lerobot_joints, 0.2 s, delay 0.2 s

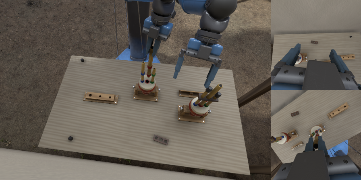R joints -47 27 90 -20 -108 61, 492 120 379, 32 -13 -94, -36 -93 0, 17. L joints 10 16 108 15 -86 -20, 630 260 424, 62 -15 -77, -23 -97 0, 94. Torso joints 845. Base. Camera 911 112 881, -43 -7 -90, -12 99 -2
{"right_j1.pos": -46.7, "right_j2.pos": 26.7, "right_j3.pos": 89.5, "right_j4.pos": -19.5, "right_j5.pos": -107.6, "right_j6.pos": 60.6, "right_grip.pos": 18, "left_j1.pos": 10.3, "left_j2.pos": 15.6, "left_j3.pos": 108.2, "left_j4.pos": 14.8, "left_j5.pos": -86.4, "left_j6.pos": -19.6, "left_grip.pos": 100, "t1.pos": 845.0, "forward.pos": 0.0, "left.pos": 0.0, "turn_left.pos": 0.0}

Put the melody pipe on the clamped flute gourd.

{"right_j1.pos": -45.1, "right_j2.pos": 27.5, "right_j3.pos": 86.0, "right_j4.pos": -19.1, "right_j5.pos": -104.5, "right_j6.pos": 60.7, "right_grip.pos": 0, "left_j1.pos": 10.5, "left_j2.pos": 15.6, "left_j3.pos": 108.2, "left_j4.pos": 15.0, "left_j5.pos": -86.5, "left_j6.pos": -19.7, "left_grip.pos": 100, "t1.pos": 845.0, "forward.pos": -0.1, "left.pos": -0.2, "turn_left.pos": 0.0}
